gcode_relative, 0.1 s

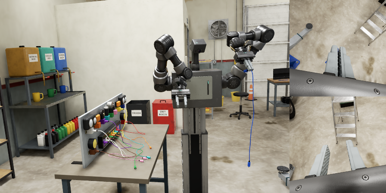R 528 -140 1272, 88 0 -48, 0 -100 0, 33. L 433 273 1453, 68 18 -71, 26 -97 0, 3. Base. Camera 1965 -238 1584, -98 -8 -17, -7 100 -5

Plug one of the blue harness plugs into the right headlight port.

T2 G91 G1 X0.0 Y0.0 Z0.0 A0.0 B0.0 C0.0 S4.2
M100 (base) -0.9 0.0 0.0
